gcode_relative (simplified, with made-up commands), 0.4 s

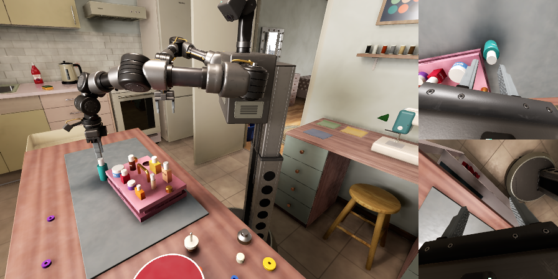R 448 -241 1042, 0 0 -100, -100 0 0, 80. L 672 180 990, -1 0 -100, 30 -96 -1, 38. Base. Camera 249 952 1413, -5 -90 -43, -100 5 2

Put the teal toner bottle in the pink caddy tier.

T2 G91 G1 X4.1 Y-3.9 Z-8.0
